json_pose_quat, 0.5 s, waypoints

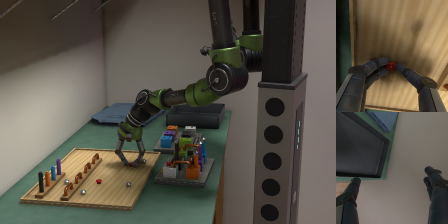R 319 -512 1095, 48 -57 -67, 43 -51 74, 126, tips 0 -75 146, 12 74 147, -12 74 147. L 382 181 846, 0 0 -100, 94 35 0, 15, tips 0 16 146, 12 -15 147, -12 -15 147. Base. Camera -454 1718 1481, 39 -88 -25, -91 -41 0
{"right": {"position": [0.319, -0.512, 1.095], "rotation": [0.382, 0.858, 0.313, 0.141], "gripper": 0.126, "thumb": [0.000, -0.075, 0.146], "index": [0.012, 0.074, 0.147], "middle": [-0.012, 0.074, 0.147]}, "left": {"position": [0.382, 0.181, 0.846], "rotation": [0.001, -0.572, -0.821, -0.001], "gripper": 0.015, "thumb": [0.000, 0.016, 0.146], "index": [0.012, -0.015, 0.147], "middle": [-0.012, -0.015, 0.147]}, "base": [0.000, 0.000, 0.000]}

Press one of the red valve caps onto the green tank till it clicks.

{"right": {"position": [0.320, -0.512, 1.095], "rotation": [0.381, 0.859, 0.313, 0.141]}, "left": {"position": [0.381, 0.178, 0.861], "gripper": 0.000, "thumb": [0.000, 0.007, 0.142], "index": [0.012, -0.008, 0.144], "middle": [-0.012, -0.008, 0.144]}}
